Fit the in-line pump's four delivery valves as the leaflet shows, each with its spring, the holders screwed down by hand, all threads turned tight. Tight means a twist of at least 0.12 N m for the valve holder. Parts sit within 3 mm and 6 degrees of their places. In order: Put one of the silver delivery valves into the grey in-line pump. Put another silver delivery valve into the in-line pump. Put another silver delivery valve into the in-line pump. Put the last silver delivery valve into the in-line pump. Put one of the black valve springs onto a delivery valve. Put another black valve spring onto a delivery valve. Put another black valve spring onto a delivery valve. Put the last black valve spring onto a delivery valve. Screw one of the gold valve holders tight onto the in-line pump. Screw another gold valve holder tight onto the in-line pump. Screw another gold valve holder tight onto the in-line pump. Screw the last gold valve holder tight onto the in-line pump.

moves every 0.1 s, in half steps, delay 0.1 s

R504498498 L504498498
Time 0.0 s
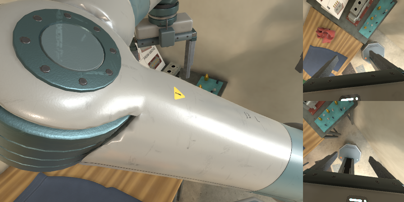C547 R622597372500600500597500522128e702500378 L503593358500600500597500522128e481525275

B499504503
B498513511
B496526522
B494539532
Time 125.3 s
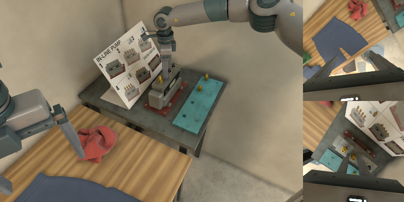C547 R507649433500600500500500600031e582562395 L442593292500600500587500550128e446525206

hold
hold
hold
R504498499500450500500
R504498499500402500500
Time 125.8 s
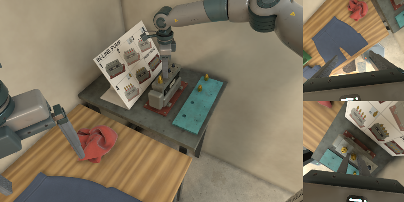C547 R507649433500600500499500600031e582562395 L442593292500600500587500550128e446525206

R504498499500364500500
R504498499500350500500
R503498498501344502500
R503498498501342502500
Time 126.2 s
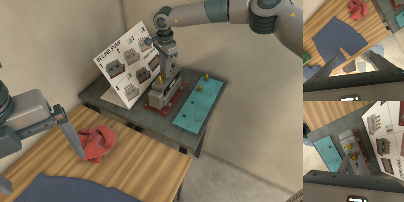C547 R507649433500600500435500576031e583564396 L442593292500600500587500550128e446525206

R503498500500342500500
R503498500500342500500
R503498500500340500500e496518501
R503500498500340500500
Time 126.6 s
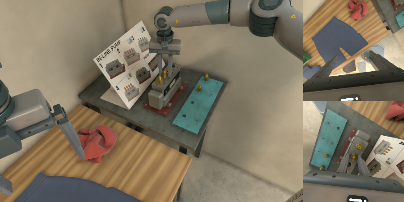C547 R507649433500600500400500499031e584567397 L442593292500600500587500550128e446525206

R503498498500340500500
R503498498500342500500
R504498499500342500500
R503498500500342500500
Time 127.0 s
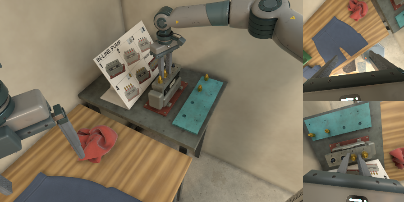C547 R507649433500600500437500423031e585569398 L442593292500600500587500550128e446525206

R504498499500342500500
R504498499500344500500
R503498498500346500500
R503498498500348500500
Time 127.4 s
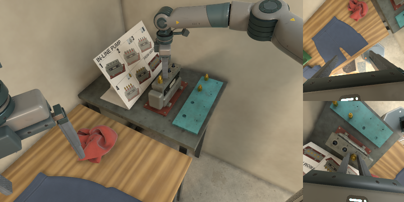C547 R507649433500600500517500402031e585572399 L442593292500600500587500550128e446525206

R503498498500350500500e492510499
R503498498500350500500
R503498498500348500500
R503498498500348500500
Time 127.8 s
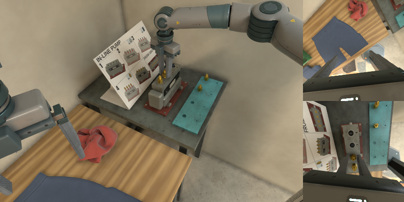C547 R507649433500600500584500446031e586573399 L442593292500600500587500550128e446525206

R504498499500348500500
R503498500500348500500
R503498500500374500500
R504498499500418500500
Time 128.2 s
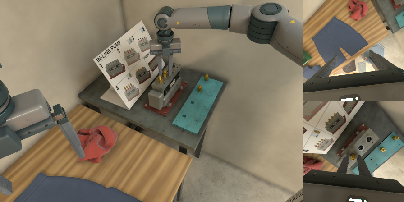C547 R507649433500600500597500526031e586575399 L442593292500600500587500550128e446525206

R503498498500458500469
hold
hold
hold
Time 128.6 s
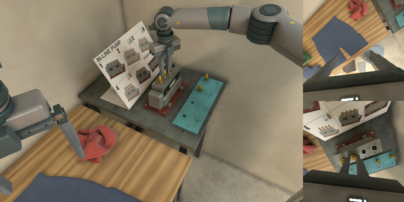C547 R507649433500600500586500550021e586575399 L442593292500600500587500550128e446525206

hold
hold
R504498499500546500500
R504498499500594500500
R504500499500630500500
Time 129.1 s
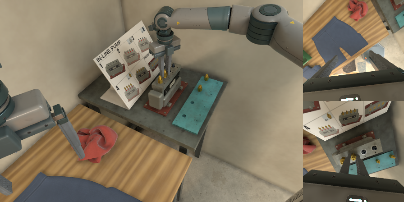C547 R507649433500600500591500540021e586575399 L442593292500600500587500550128e446525206

R504500499500644500500e488492494
R504500499500648500500
R504500499500650500500
R504500499500652500500
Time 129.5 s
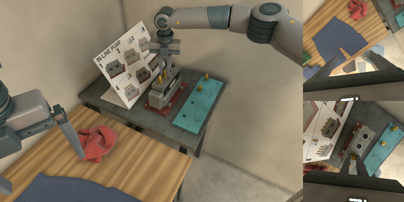C547 R507649433500600500594500465021e586573399 L442593292500600500587500550128e446525206

R504500499500652500500
R504500499500652500500
R504500499500652500500
R504500499500652500500e490492493
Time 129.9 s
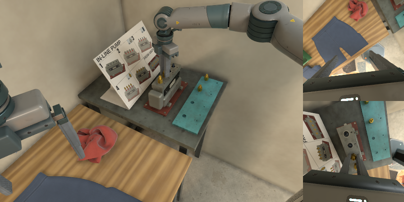C547 R507649433500600500537500407021e585572399 L442593292500600500587500550128e446525206

R504500499500654500500
R504500499500658500500
R506500498500660500500
R506500498500660500500
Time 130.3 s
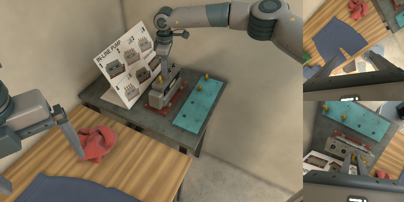C547 R507649433500600500455500411021e584570398 L442593292500600500587500550128e446525206

R506500498500658500500
R506500498500658500500e488486491
R504500499500658500500
R504500499500660500500
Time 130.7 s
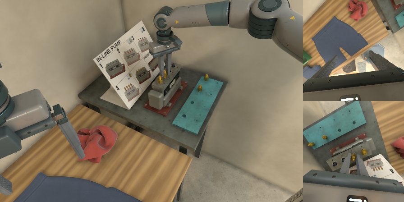C547 R507649433500600500403500477021e584567397 L442593292500600500587500550128e446525206

R504500499500660500500
R504500499500660500500
R504500499500660500500
R504500499500660500500
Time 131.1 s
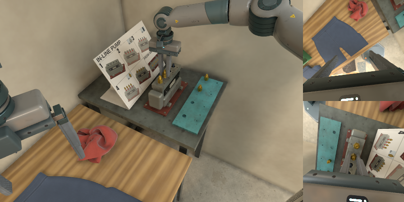C547 R507649433500600500420500560021e583565396 L442593292500600500587500550128e446525206

R504500499500660500500
R504498499500634500500
R504498499500586500500
R504498499500542500510
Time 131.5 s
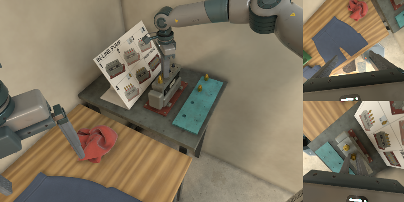C547 R507649433500600500488500599021e582562395 L442593292500600500587500550128e446525206

hold
R503498498
hold
hold
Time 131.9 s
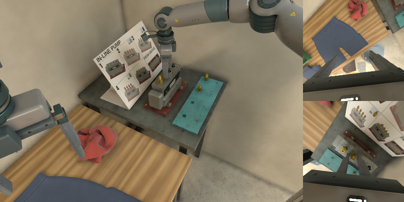C547 R508649433500600500500500600031e582562395 L442593292500600500587500550128e446525206

hold
hold
hold
R504498499500452500500
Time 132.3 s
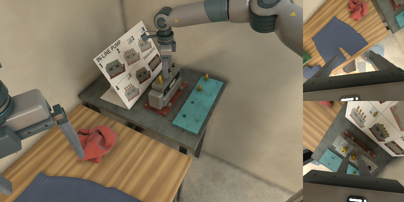C547 R507649433500600500500500600031e582562395 L442593292500600500587500550128e446525206

R504498499500404500500
R504498499500366500500
R503498500500350500500e496520501
R504498499500344500500
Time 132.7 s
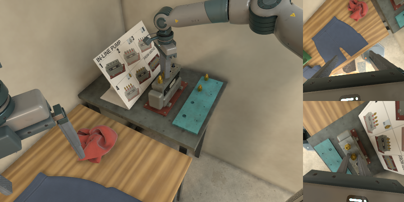C547 R507649433500600500443500582031e583564396 L442593292500600500587500550128e446525206

R503498498501342502500
R503498498501342502500
R503498498501340502500
R504498499500340500500
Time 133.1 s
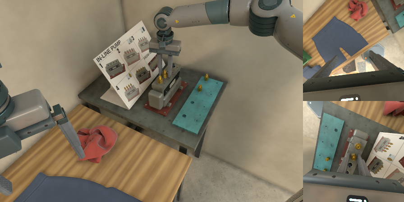C547 R507649433500600500400500510031e584566397 L442593292500600500587500550128e446525206

R502498499500340500500
R502500499500342500500
R502498499500342500500
R504498499501342502500
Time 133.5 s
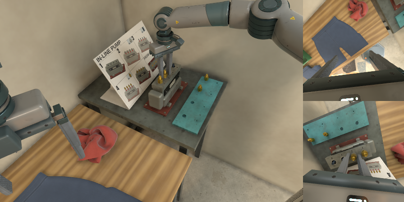C547 R507649433500600500421500438031e584569398 L442593292500600500587500550128e446525206

R504498499500342500500
R504498499500342500500e496512498
R503498498500344500500
R502498499500346500500
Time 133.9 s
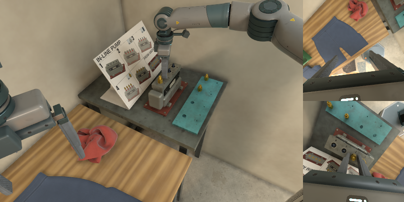C547 R507649433500600500507500400031e585571398 L442593292500600500587500550128e446525206

R504498499500348500500
R504498499500348500500
R504498499500348500500
R503498498500348500500
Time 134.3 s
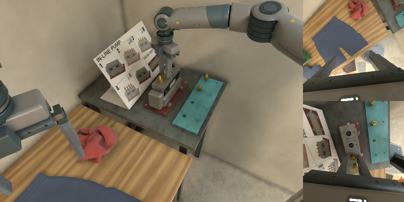C547 R507649433500600500572500430031e585572399 L442593292500600500587500550128e446525206

R503498498500350500500
R503498498500350500500
R503498498500348500500
R504498499500372500500
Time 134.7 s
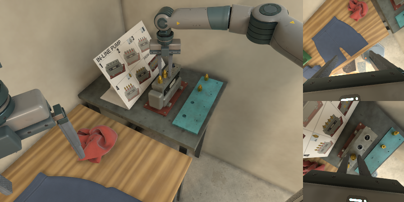C547 R507649433500600500600500506031e586574399 L442593292500600500587500550128e446525206

R504498499500418500500
R502498499500460500469
hold
hold
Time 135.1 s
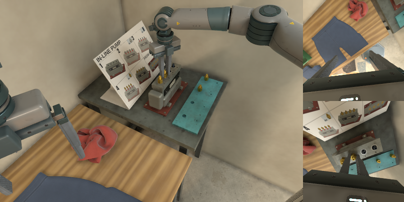C547 R507649433500600500587500549021e586575399 L442593292500600500587500550128e446525206

hold
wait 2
R504500499500546500500e494492495
R504500499500594500500
R504500499500630500500
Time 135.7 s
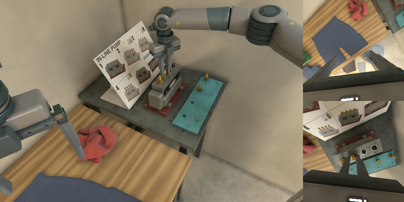C547 R507649433500600500592500540021e586574399 L442593292500600500587500550128e446525206

R504500499500646500500
R504500499500652500500
R504500499500654500500
R504500499500654500500
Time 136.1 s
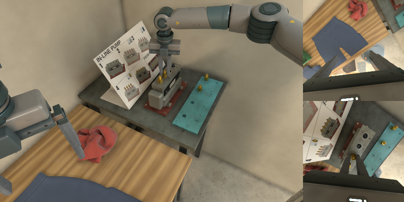C547 R507649433500600500593500463021e585573399 L442593292500600500587500550128e446525206

R504500499500654500500
R504500499500654500500
R504500499500654500500
R506500498500654500500
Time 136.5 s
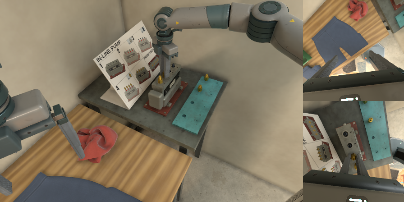C547 R507649433500600500534500406021e585572399 L442593292500600500587500550128e446525206

R506500498500654500500e488490494
R506500498500654500500
R506500498500654500500
R506500498500656500500
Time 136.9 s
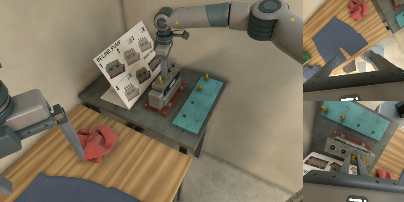C547 R507649433500600500462500407021e585570398 L442593292500600500587500550128e446525206

R506500498500656500500
R506500498500654500500
R506500498500654500500
R505500496500654500500e487486490
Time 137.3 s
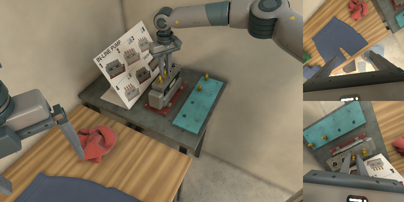C547 R507649433500600500406500467021e584568398 L442593292500600500587500550128e446525206

R505500496500654500500
R505500496500652500500
R505500496500634500500
R503498498500614500500
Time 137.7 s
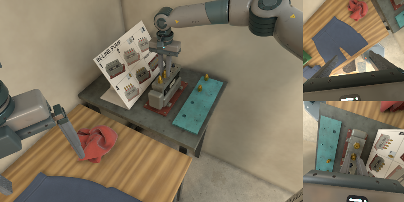C547 R507649433500600500418500557021e583565396 L442593292500600500587500550128e446525206

R503498498500588500500
R503498498500568500500
R503498498500544500500
hold
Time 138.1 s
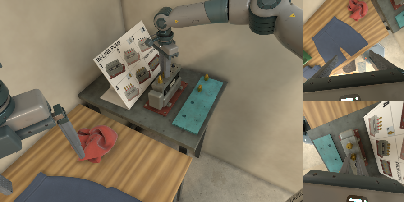C547 R507649433500600500450500587021e583564396 L442593292500600500587500550128e446525206

hold
hold
hold
hold
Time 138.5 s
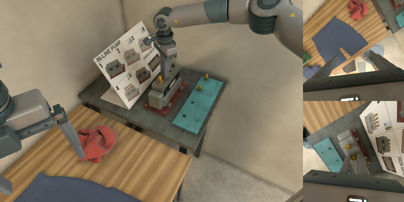C547 R507649433500600500458500591022e582564396 L442593292500600500587500550128e446525206

R504498499500504500511
hold
hold
hold
R503490498500488500500
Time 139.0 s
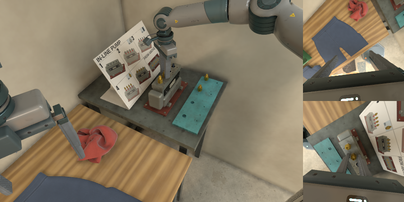C547 R507649433500600500459500591033e582564396 L442593292500600500587500550128e446525206

R503472498500460500500
R503446498500424500500
R504422499500390500500
R514418502500366500500
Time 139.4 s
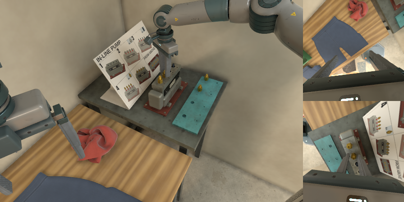C547 R507645433500600500438500579033e583561396 L442593292500600500587500550128e446525206

R534430505498354501500
R557460510498348501500
R578490514498348501500
R589516518501346502500e586508538
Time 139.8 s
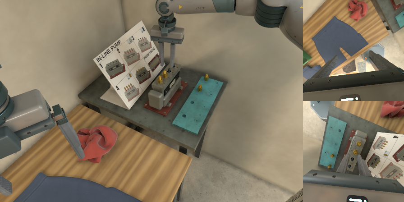C547 R512635434500600500401500511033e592559399 L442593292500600500587500550128e446525206

R593534517500346500500
R592544516500346500500
R589550515500346500500
R586556515500346500500
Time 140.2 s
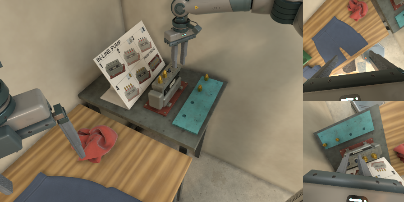C547 R525639437500600500419500442033e603560403 L442593292500600500587500550128e446525206

R585560516500346500500
R584562515500346500500e570544520
R581566514500348500500e568548517
R578570514500348500500e562546513
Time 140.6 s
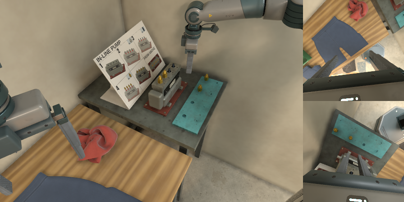C547 R539650440500600500500500400033e619568408 L442593292500600500587500550128e446525206

R574574512500346500500
R567578512500346500500
R557584510499346498500
R540590507500356500500
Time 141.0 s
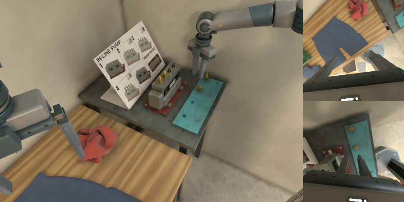C547 R551662442500600500575500434033e629577409 L442593292500600500587500550128e446525206

R525594504500374500500
R513586500500406500500
R507570500500444500500e487538500
R503550498
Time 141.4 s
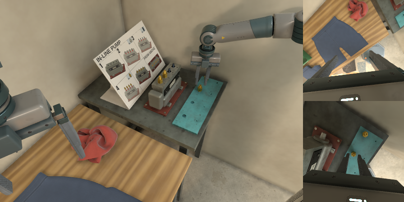C547 R554677443500600500600500493033e630586410 L442593292500600500587500550128e446525206

R502532499
R502520499
R502510499
R502504499
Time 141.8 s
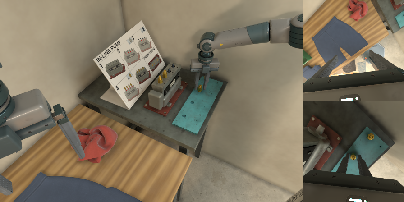C547 R555682443500600499600500500033e629587410 L442593292500600500587500550128e446525206

hold
hold
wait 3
R499498498
hold
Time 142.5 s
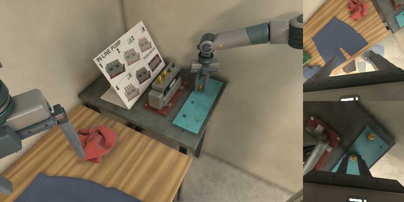C547 R554683442500600500600500500033e629588410 L442593292500600500587500550128e446525206

hold
hold
hold
R503498498500500500467
hold
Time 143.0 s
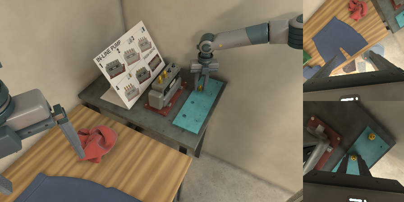C547 R554683442500600500600500500031e628588410 L442593292500600500587500550128e446525206

hold
R503498500
R503488500
R503470500
R492438499
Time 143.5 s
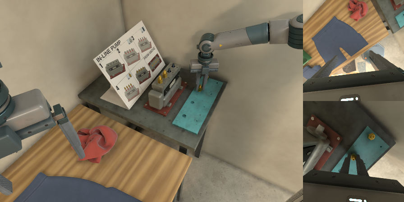C547 R554681443500600500600500500021e628587410 L442593292500600500587500550128e446525206

R478406497
R456384498
R434376499
R416378498
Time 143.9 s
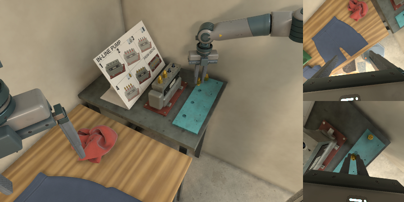C547 R550668443500600500600500500021e627582410 L443593292500600500587500550128e446525206

R403382498
R396388498
R389394499
R386408498
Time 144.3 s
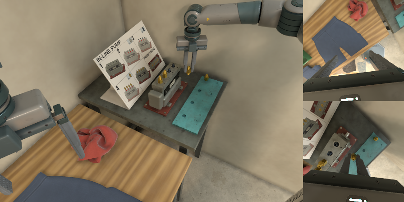C547 R532648443500600499600500499021e609572407 L442593292500600500587500550128e446525206

R388426497503500500500
R405454497
R430486497
R459508498
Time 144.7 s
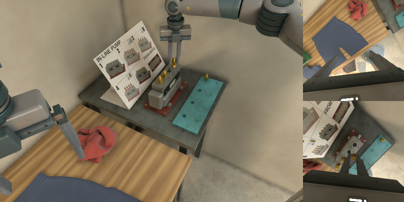C547 R516639443501600500600499500021e590570400 L442593292500600500587500550128e446525206

R483516500
R496514501
hold
hold
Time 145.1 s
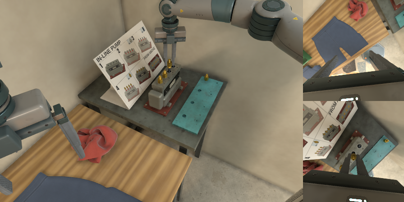C547 R513642443500600500600500499021e587571399 L442593292500600500587500550128e446525206

R502502496
hold
R503500498
hold
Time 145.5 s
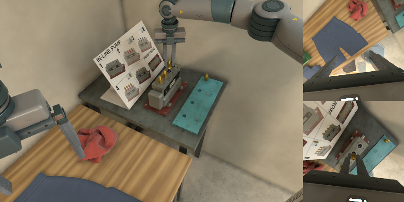C547 R513642443500600500600500500021e587572399 L442593292500600500587500550128e446525206

hold
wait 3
R506496498
hold
hold
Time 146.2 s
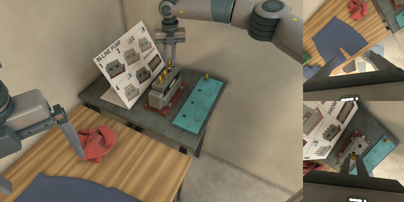C547 R513642443500600500600500500021e587572399 L442593292500600500587500550128e446525206

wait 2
R503506498
R503512498
R503522498
R504526499
